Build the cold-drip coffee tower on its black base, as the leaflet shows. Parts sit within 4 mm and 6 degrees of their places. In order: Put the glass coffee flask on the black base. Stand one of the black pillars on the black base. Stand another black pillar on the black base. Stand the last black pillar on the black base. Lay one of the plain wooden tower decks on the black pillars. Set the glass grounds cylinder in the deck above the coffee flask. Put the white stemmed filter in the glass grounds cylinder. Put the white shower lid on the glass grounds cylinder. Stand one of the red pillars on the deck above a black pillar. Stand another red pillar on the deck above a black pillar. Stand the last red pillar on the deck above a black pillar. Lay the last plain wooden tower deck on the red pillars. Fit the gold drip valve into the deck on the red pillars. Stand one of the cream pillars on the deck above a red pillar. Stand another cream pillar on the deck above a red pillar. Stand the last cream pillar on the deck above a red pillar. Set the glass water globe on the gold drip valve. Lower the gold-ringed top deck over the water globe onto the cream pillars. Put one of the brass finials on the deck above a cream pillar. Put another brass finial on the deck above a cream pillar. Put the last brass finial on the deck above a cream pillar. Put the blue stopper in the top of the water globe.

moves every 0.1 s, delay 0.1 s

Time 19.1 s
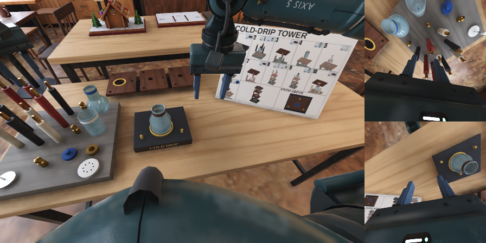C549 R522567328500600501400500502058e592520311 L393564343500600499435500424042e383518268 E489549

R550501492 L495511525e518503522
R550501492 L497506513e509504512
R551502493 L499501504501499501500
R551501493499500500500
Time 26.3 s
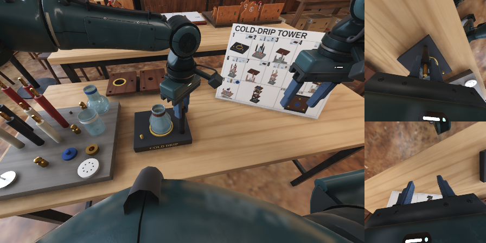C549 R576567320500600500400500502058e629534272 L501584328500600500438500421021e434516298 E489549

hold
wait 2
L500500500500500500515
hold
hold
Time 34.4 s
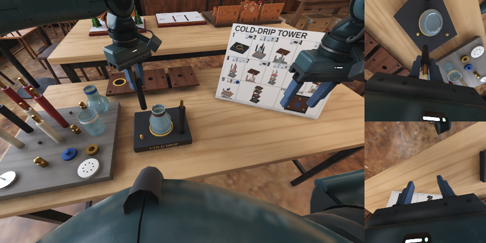C549 R576567320500600500400500502058e629534272 L469573347500600499438499421021e418516293 E489549

L515503506
hold
hold
L500500500
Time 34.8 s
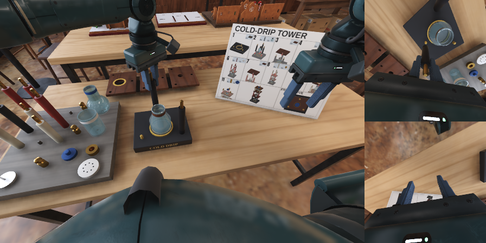C549 R576567320500600500400500502058e629534272 L477575350500600500438500421021e425518296 E489549

hold
hold
hold
L505503496
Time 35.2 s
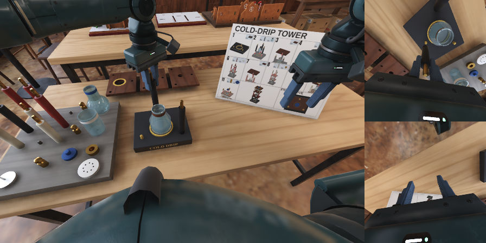C549 R576567320500600500400500502058e629534272 L477575350500600500438500421021e425518296 E489549

L509507494
L507510495
L502511498
L500512500
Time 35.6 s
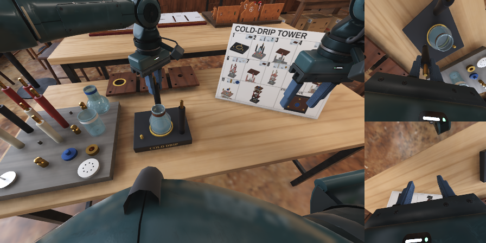C549 R576567320500600500400500502058e629534272 L480578349500600500438500421021e426519297 E489549

L500512500
L500512500
L500511500
L500507500
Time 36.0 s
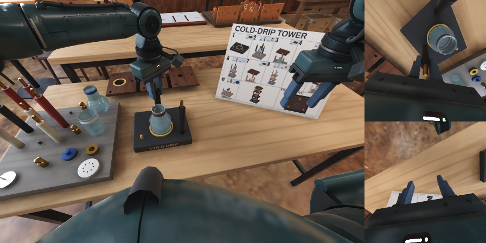C549 R576567320500600500400500502058e629534272 L480583349500600500438500421021e425521297 E489549

hold
hold
L500501500500500500515
hold
hold
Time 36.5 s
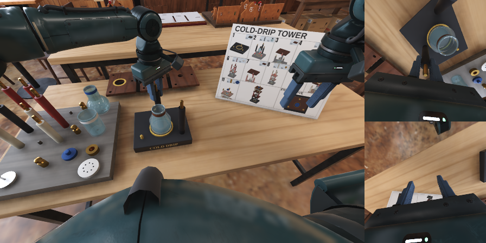C549 R576567320500600500400500502058e629534272 L480584349500600500438500421025e425522298 E489549

hold
L500495500
L500486500
L500478500e502487497
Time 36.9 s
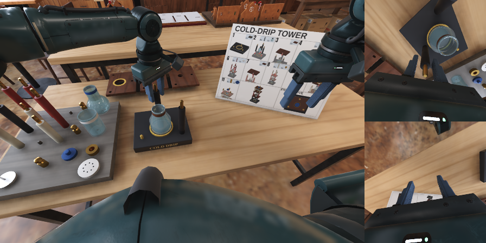C549 R576567320500600500400500502058e629534272 L480584348500600500438500421036e425522298 E489549

L500474500e502485496
L499469500e502485496
L496462500e500483494
L486461498500500500506e492482491
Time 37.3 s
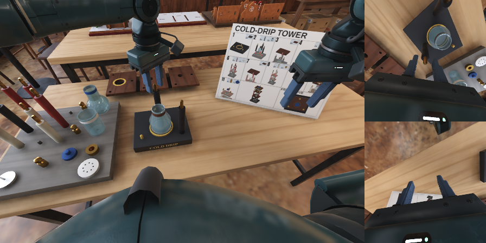C549 R576567320500600500400500502058e629534272 L479573348500600500438500421036e426516296 E489549

L471467495e479485488
L458476493e469490485
L451485492e464494483
L449491492e463498482
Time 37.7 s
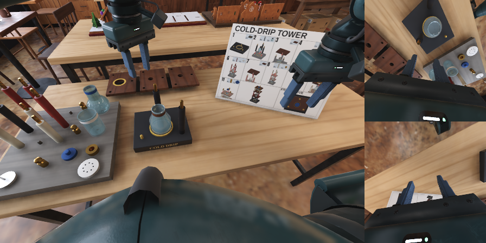C549 R576567320500600500400500502058e629534272 L468559347500600500438500421042e418510291 E489549

L448495492e464500480
L448498492e466503480
L448500491e468504479
L448502491e470505478
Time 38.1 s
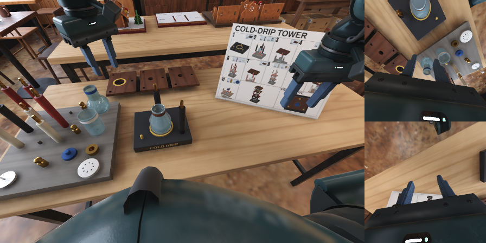C549 R576567320500600500400500502058e629534272 L446556343500600500438500421042e402510283 E489549

L448503492e473507479
L449504492e475508479
L448506491e477508479
L448506491e479508479
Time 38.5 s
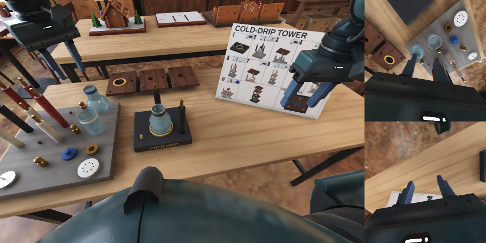C549 R576567320500600500400500502058e629534272 L424557340500600500438501422042e390513274 E489549

L448506492e482508481
L449507492
L449508491
L449508492
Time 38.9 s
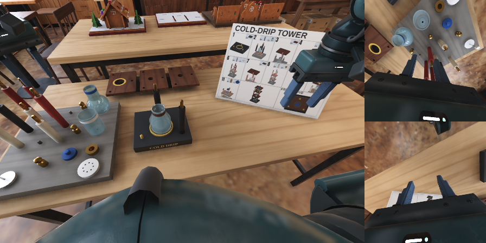C549 R576566320500600500400500502058e629534272 L402560336500600500438501422042e381516265 E489549

L449509492
L449509492e492505489
L449509491499500501500
L455508493
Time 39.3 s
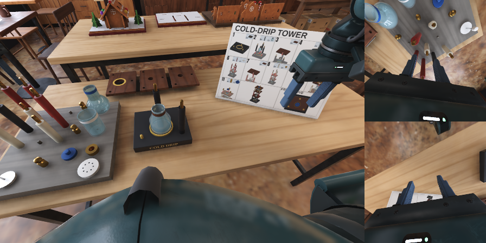C549 R576566320500600500400500502058e629534272 L380564333500600500438501421042e377520258 E489549

L466507495
L479504497
L491502498
hold
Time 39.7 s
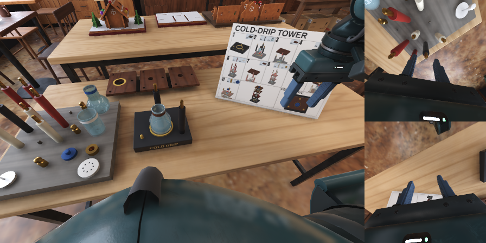C549 R576566320500600500400500502058e629534272 L365567330500600500438500421042e375522257 E489549

hold
hold
hold
L502510500
L503522500
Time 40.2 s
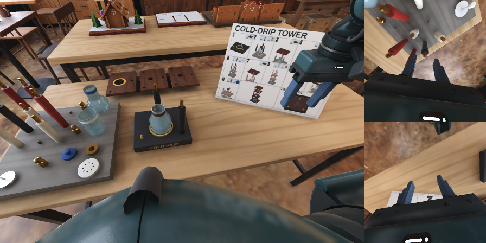C549 R576567320500600500400500502058e629534272 L364567330500600500438500421042e375522257 E489549

L501531500
L500533500
L500528500e498507499
L500520500e499503499
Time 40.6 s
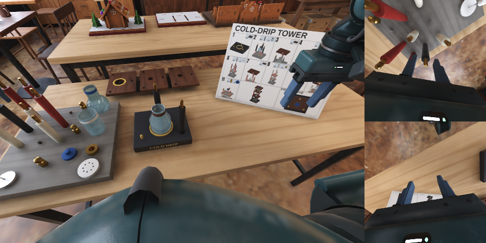C549 R576567320500600500400500502058e629534272 L365578330500600500438500421042e374527256 E489549

L501510500
hold
hold
L499499500500500499475
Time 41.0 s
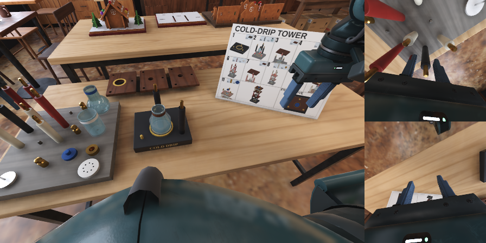C549 R576567320500600500400500502058e629534272 L365584330500600500438499421042e374528256 E489549

hold
L500500500500500500500
hold
hold
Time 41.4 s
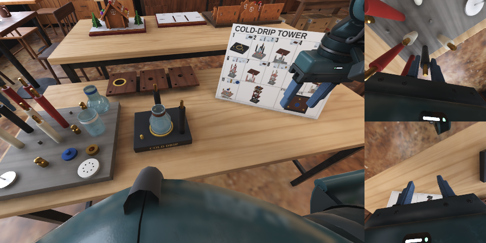C549 R576567320500600500400500502058e629534272 L365584330500600500438500421022e374528256 E489549

hold
L500498500
L500490500
L502480499
L508472494
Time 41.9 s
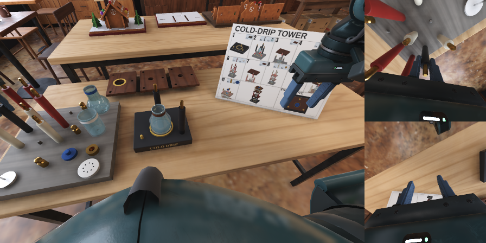C549 R576567320500600500400500502058e629534272 L365583330500600500438500421021e374528256 E489549

L516469487
L527474479
L536483473
L541491471
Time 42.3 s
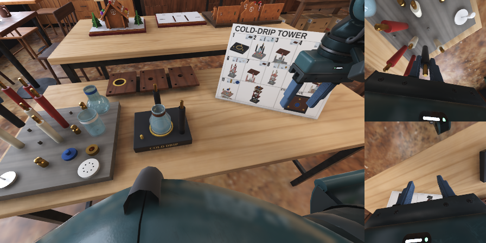C549 R576567320500600500400500502058e629534272 L372571325500600500438500421021e372525250 E489549

L544496473e495499480
L547500476e497499487
L548502479500500499500e499499494
L550504483e500497499
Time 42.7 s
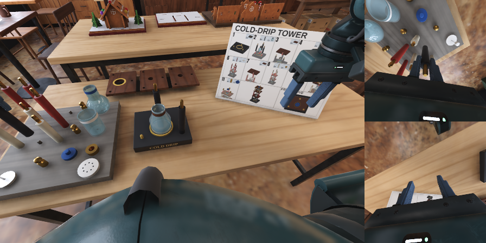C549 R576566320500600500400500502058e629534272 L390568314499600500438500421021e370524242 E489549

L551506487
L552506492
L552506496
L552506500
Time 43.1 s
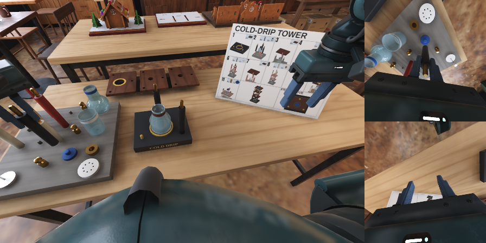C549 R576567320500600500400500502058e629534272 L411570308499600500438500421021e371523245 E489549

L551507504e517486533
L551506509
L550506513
L549506517
